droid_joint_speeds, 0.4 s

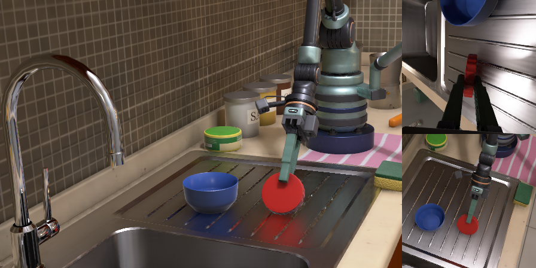R joints -46 27 133 -20 -90, 315 329 961, 45 47 -76, -53 -55 -65, 15. Camera 833 1386 1381, -30 -92 -27, -95 32 -4

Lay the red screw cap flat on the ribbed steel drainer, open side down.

[0.00, 0.00, 0.00, 0.00, 0.00, 0.00]
